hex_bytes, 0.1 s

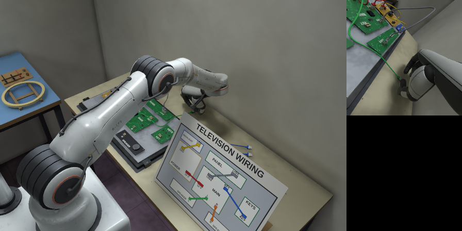R 98 950 1100, 11 98 19, -62 -9 78, 10, tips 24 44 155, 25 89 157, 9 62 105, -14 57 94, -30 56 85. Base. Camera 967, 0 67 74, 100 0 0

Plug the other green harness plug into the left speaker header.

8107EF81780A80281AEC1800800800800800800800800800800800800800800800800800800
